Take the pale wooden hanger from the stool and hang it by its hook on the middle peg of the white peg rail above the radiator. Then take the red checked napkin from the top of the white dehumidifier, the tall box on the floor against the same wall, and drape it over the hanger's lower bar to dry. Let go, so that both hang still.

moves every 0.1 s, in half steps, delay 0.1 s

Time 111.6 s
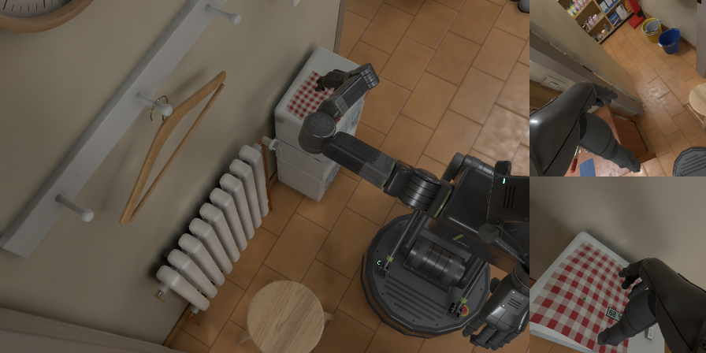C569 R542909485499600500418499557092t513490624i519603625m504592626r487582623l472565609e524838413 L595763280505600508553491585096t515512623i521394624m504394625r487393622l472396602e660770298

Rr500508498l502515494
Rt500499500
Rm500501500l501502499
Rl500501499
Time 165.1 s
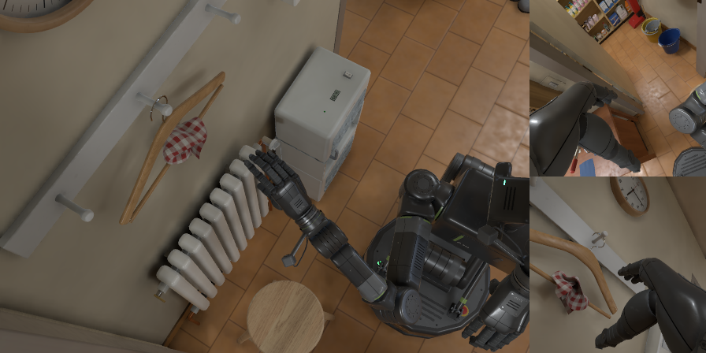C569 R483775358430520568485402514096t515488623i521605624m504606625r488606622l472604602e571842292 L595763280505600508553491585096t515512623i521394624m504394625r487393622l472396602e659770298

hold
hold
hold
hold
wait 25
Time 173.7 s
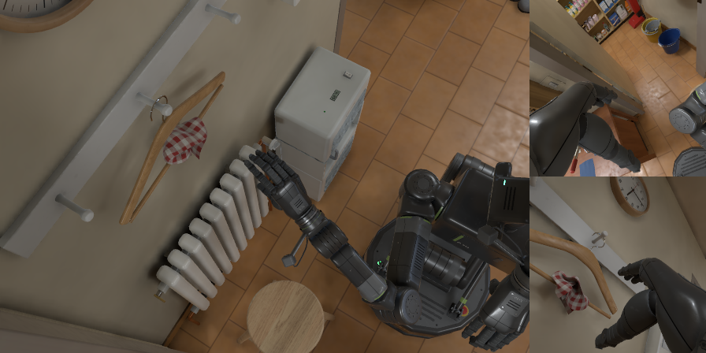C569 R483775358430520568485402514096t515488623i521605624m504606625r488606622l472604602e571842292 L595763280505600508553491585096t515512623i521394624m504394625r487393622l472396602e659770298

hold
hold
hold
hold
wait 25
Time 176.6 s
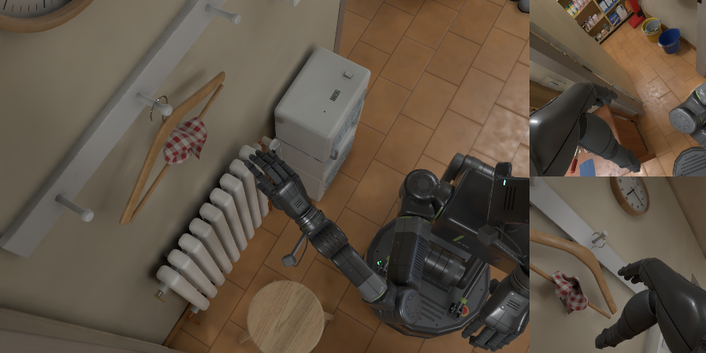C569 R483775358430520568485402514096t515488623i521605624m504606625r488606622l472604602e571842292 L595763280505600508553491585096t515512623i521394624m504394625r487393622l472396602e659770298

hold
R501498504497500503500t500508502i500498501m500496501r500498500l500498501
R497498505496500507500t500514501i500492501m500491500r500492500l500494503e475522507
R490500507492500515500t500516501i500489501m500488500r500489500l500492504e449546517
R484504509489500520500t500512500i500488500m500489500r500489500e429566529
R478506511485500525500t500512500i500489500m500488500r500489500l501495502e412576542
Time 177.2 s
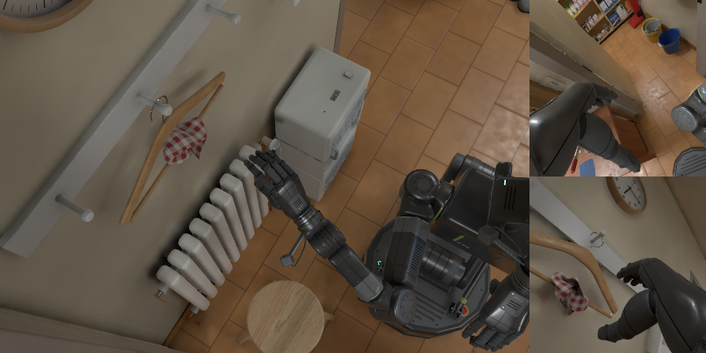C569 R483776358429520568488402516086t515498624i521599626m504600625r488601622l472600604e566846294 L595763280505600508553491585096t515512623i521394624m504394625r487393622l472396602e659769298

R474508510482500530500t500513500i500489500m500488500r500489500l501493503e408578556
R472508510480500533500t500513500i500488500m500488500r500489500l500488503e409572566
R472506512480500533500t500511500i500489500m500488500r500488500l500485502e422558567
R474506512480500533500t500509500i500488500m500488500r500488500l500487500e434544561
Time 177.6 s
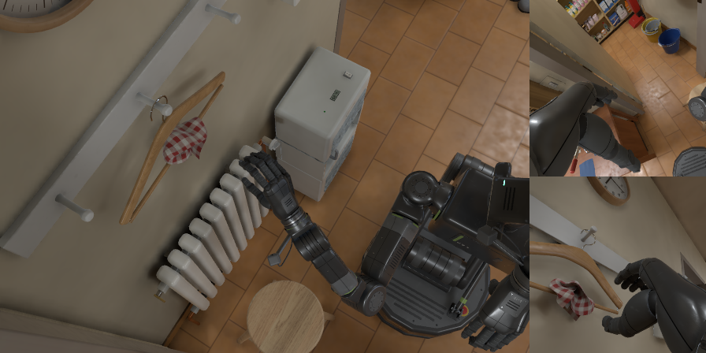C569 R477777360426513566508404528052t515516624i521583626m504583625r488585622l472590609e550860304 L595763280505600508553491585096t515512623i521394624m504394625r487393622l472396602e659770298

R474506512480500533500t500498500i500498500m500498500r500492500l500492499e439536562
R474508510480500533500t501506498i500495499m500498499r500493500l500493500e445528560
R472508512480500533500t500499500i500497500m500497500r500498500l500498500
R472508510480500533500t500503500i500495500r500496500l500496500
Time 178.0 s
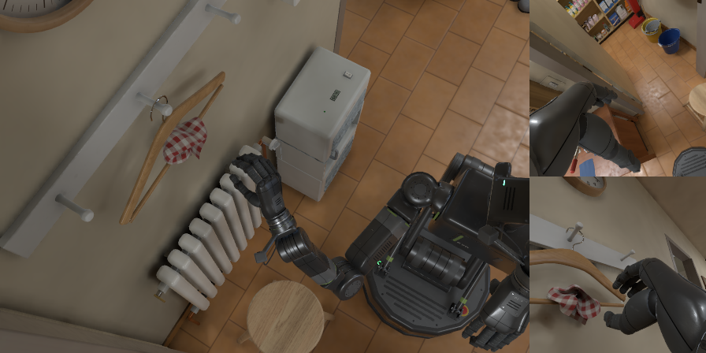C569 R471779362424505565528412539038t515521624i521574625m504575625r488573622l472575609e538868316 L595763280505600508553491585096t515512623i521394624m504394625r487393622l472396602e659770298

R472506512480500533500t500501501i500496500m500496500
R472506510480500531500t500506499i500496499m500499499
R472506510480500531500t501517496i500491498m500496499
R472506510480500533500t500501500i500499500m499500500
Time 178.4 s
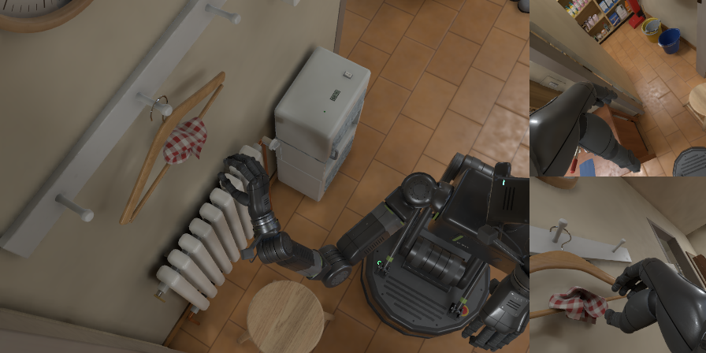C569 R465781364424497565545426550029t515525624i521568625m504570625r488569622l472571609e531869324 L595763280505600508553491585096t515512623i521394624m504394625r487393622l472396602e659770298

R472508510480500533500t501506499i500497500m500497500
R474506510482500530500t499491502i500505501m500500501
R478504509485500525500
R485502506489500518500
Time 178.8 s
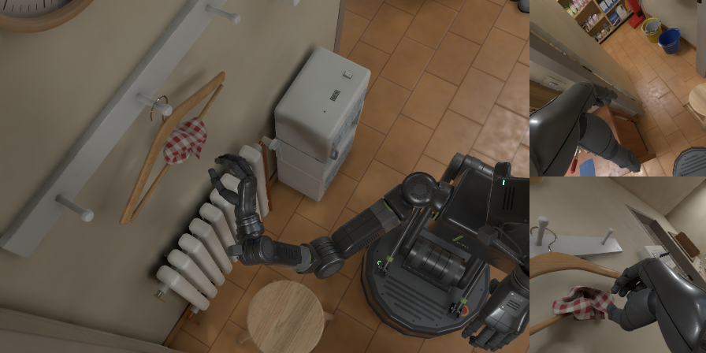C569 R459782366426489566560444558019t516532623i521565625m504568625r488569622l472571609e526865329 L595763280505600508553491585096t515512623i521394624m504394625r487393622l472396602e659770298

R493500504493500512500
R499498502495500506500
hold
hold
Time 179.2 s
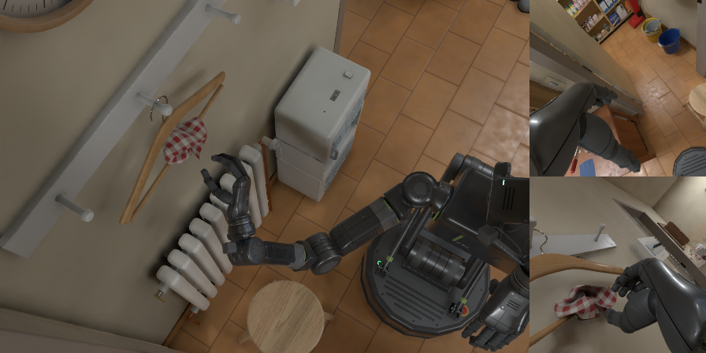C569 R456783367427486567565453560028t514525624i521568625m504568625r488569622l472571609e524862331 L595763280505600508553491585096t515512623i521394624m504394625r487393622l472396602e659770298

hold
hold
R501496504
R500496506
R495496510500498500500
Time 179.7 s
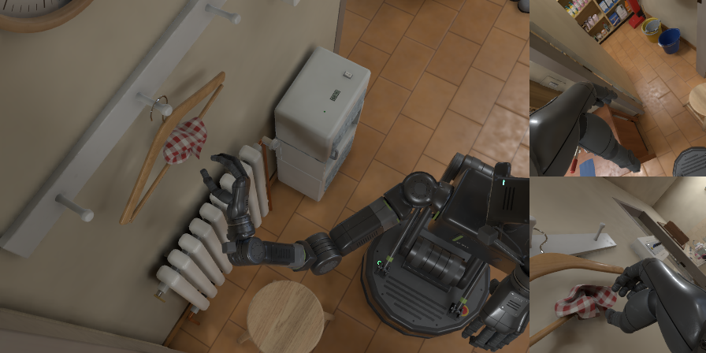C569 R456783367427487567564454561028t514525624i521568625m504568625r488569622l472571609e524862331 L595763280505600508553491585096t515512623i521394624m504394625r487393622l472396602e659770298

R491496513
R486494517
R485494519
R485494519
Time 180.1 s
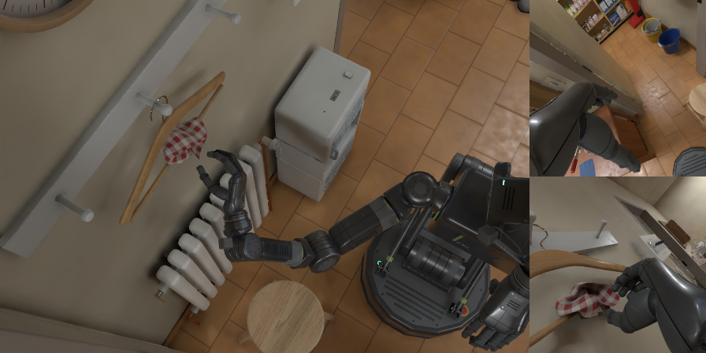C569 R453783369426487566564453561028t514525624i521568625m504568625r488569622l472571609e523861332 L595763280505600508553491585096t515512623i521394624m504394625r487393622l472396602e659770298

R485494519501500502500
R486496517
R488496516
R493496512
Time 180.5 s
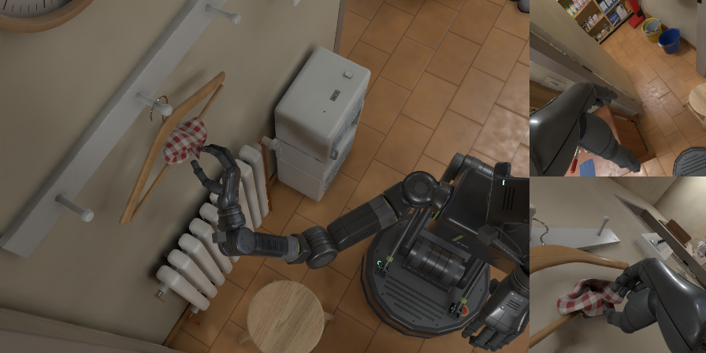C569 R450782373427486566564454561028t514525624i521568625m504568625r488569622l472571609e522859334 L595763280505600508553491585096t515512623i521394624m504394625r487393622l472396602e659770298

R496494509
R499496504
hold
hold
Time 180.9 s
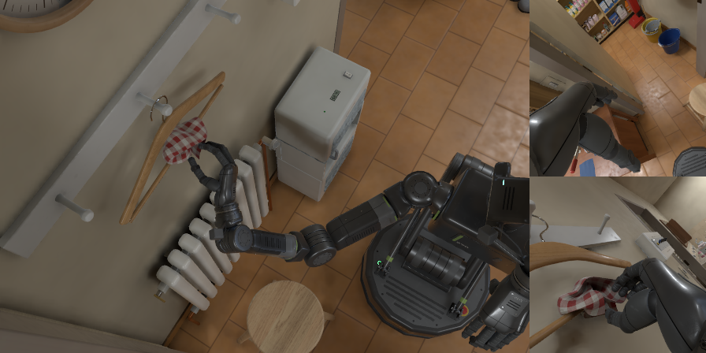C569 R448782374427486566564454561028t514525624i521568625m504568625r488569622l472571609e521858336 L595763280505600508553491585096t515512623i521394624m504394625r487393622l472396602e659770298

hold
R502496501t501505500i500496500m500495500r500495500l500495500
R501496504
Ri500496500m500495500r500494500l500495500
Rt500504500i500496500m500495500r500494500l500495500
Ri500496500m500495500r500494500l500495500
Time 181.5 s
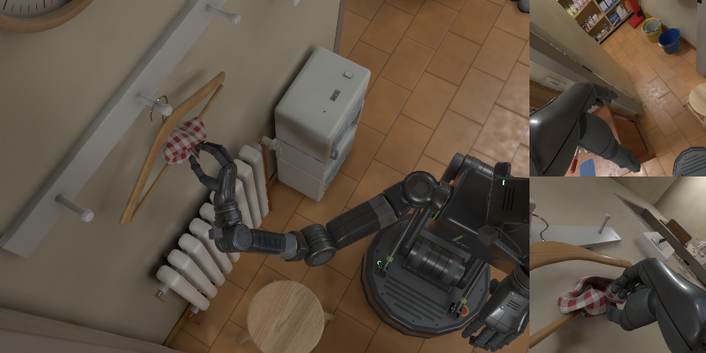C569 R448782375427486566564454561019t515530624i521565625m504563625r488564622l472566609e521858336 L595763280505600508553491585096t515512623i521394624m504394625r487393622l472396602e659770298

Rt500503500i500496500m500494500r500494500l500495500
Rt500504500i500496500m500494500r500494500l500495500
Rt500504500i500496500m500494500r500494500l500495500
Rt500504500i500496500m500494499r500494500l500495500
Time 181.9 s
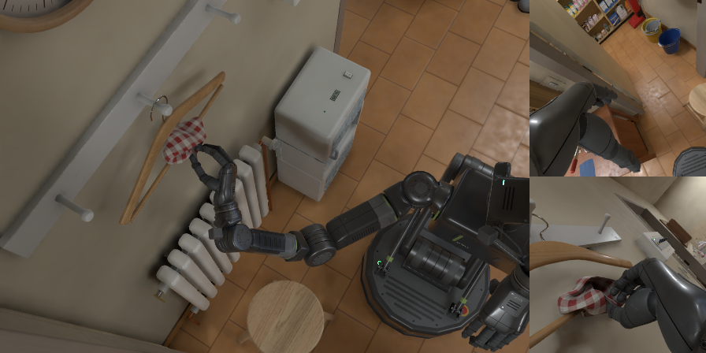C569 R448782375427486566564454561011t515533624i521561625m504558626r488557622l472561609e521858336 L595763280505600508553491585096t515512623i521394624m504394625r487393622l472396602e659770298

Rt500504500i500495500m500494499r500494500l501495500
Rt500504500i500495500m500495500r500494499l501495500
Rt500504500i500495500m500496500l500495500
R504494499501498498500t500505500i500495500m500497500l500495500
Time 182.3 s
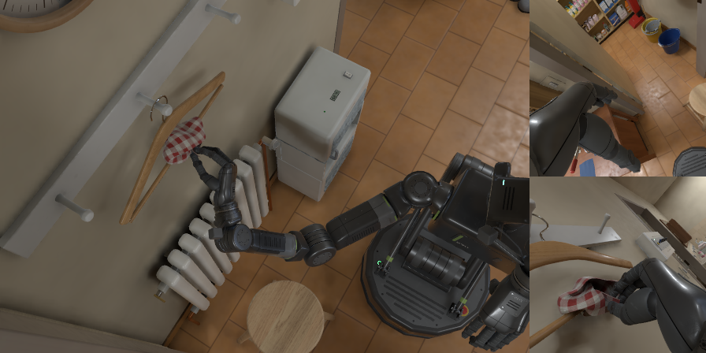C569 R448782375427486566564454561000t515538624i521554625m504550625r488549622l473554609e521858336 L595763280505600508553491585096t515512623i521394624m504394625r487393622l472396602e659770298

R506494498t500505500i500495499
R508492498503500497500t500507500i500494499
R510492499503500495500t500508499
R513488496506500492500t500508497m500497498
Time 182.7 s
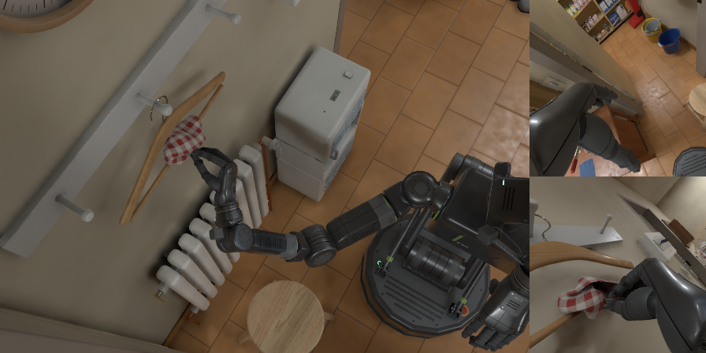C569 R448782374426486566563452561000t515540626i521552626m504548626r488547621l472549609e521858335 L595763280505600508553491585096t515512623i521394624m504394625r487393622l472396602e659770298

R515486495507498490500t501520492i498488495m501494497
R515482494509498489500t503532486i497483492m501491495e503508497
R513482494509498487500t504534485i498483492m501491495e503506497
R513478494512498484500e505506494
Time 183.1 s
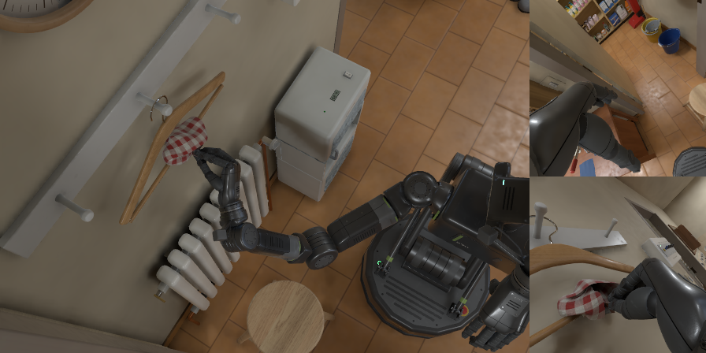C569 R450780373425488565559445559000t514542625i521548625m504547625r488547621l472549609e522860334 L595763280505600508553491585096t515512623i521394624m504394625r487393622l472396602e659770298

R512478497513496481500e506504492
R508476498515496481500
R506474498517496480500t505529486
R506474498517496480500
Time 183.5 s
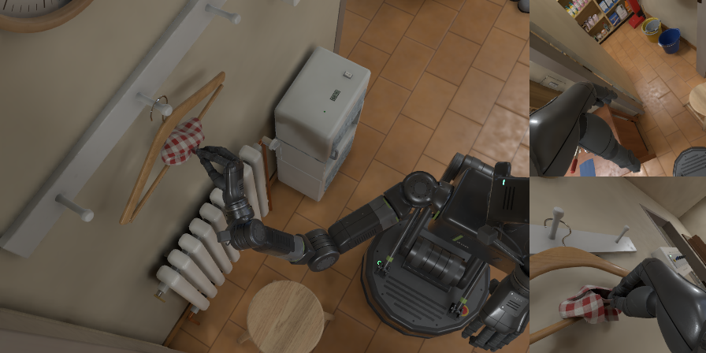C569 R451777372422492562552436556000t513545624i521550626m504548626r488547621l472549609e523860333 L595763280505600508553491585096t515512623i521394624m504394625r487393622l472396602e660769298

R506476498515496481500
R505480496514496483500
R506480498512496484500
R504482501511496486500
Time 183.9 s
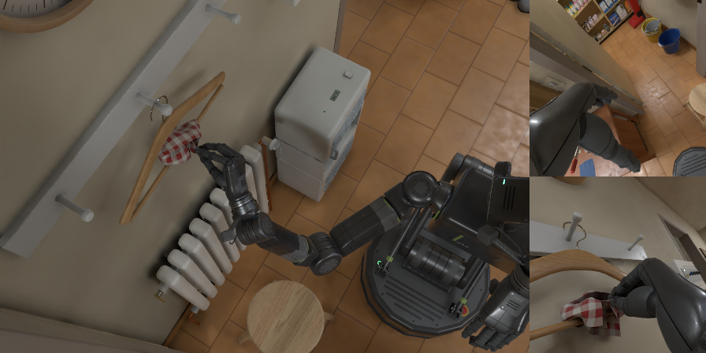C569 R451772371420496559540423549000t513546624i521550626m503549626r488547621l472549609e525859330 L595763280505600508553491584096t515512623i521394624m504394625r487393622l472396602e660769298

R504484501509498489500
R504488499508498491500
R504490499
R504492501503500497500
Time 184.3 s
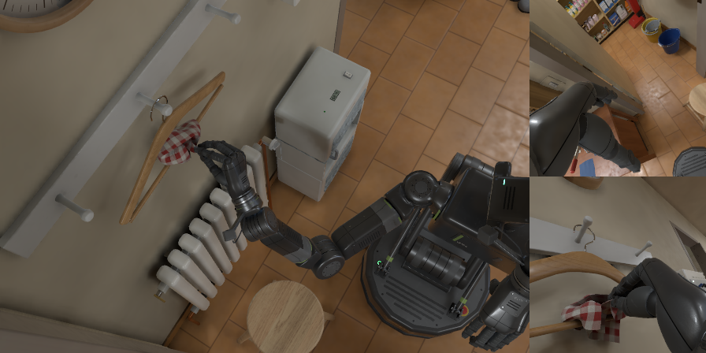C569 R451770371418499558533417545000t512546624i521550626m503549626r488547621l472549609e526857327 L595763280505600508553491585096t515512623i521394624m504394625r487393622l472396602e660769298

R504492501503500497500
hold
hold
hold
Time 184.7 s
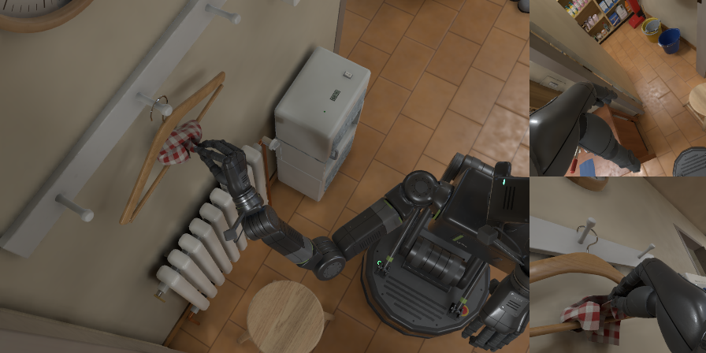C569 R452769371418500557530415543000t512546624i521550625m503549626r488547621l472549609e526856326 L595763280505600508553491585096t515512623i521394624m504394625r487393622l472396602e660769298

R499498498501498498500
R497500497503498495500
R492502494506496492500
R490504493507494490500
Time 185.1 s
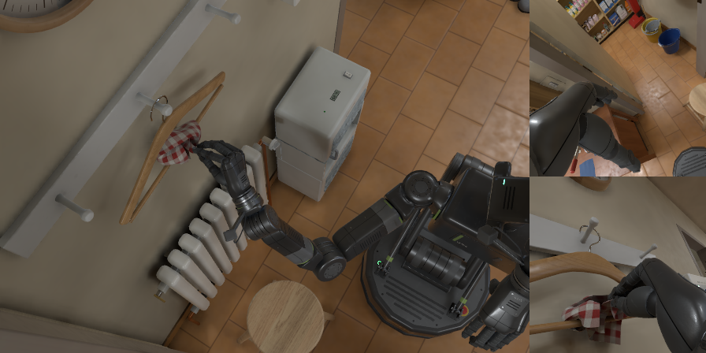C569 R451770371418501557528414543000t512546624i521550625m503549626r488547621l472549609e527856326 L595763280505600508553491585096t515512623i521394624m504394625r487393622l472396602e660769298

R487504491507494488500
R486502494507494488500
R485498498505496488500
R483496505505498488500
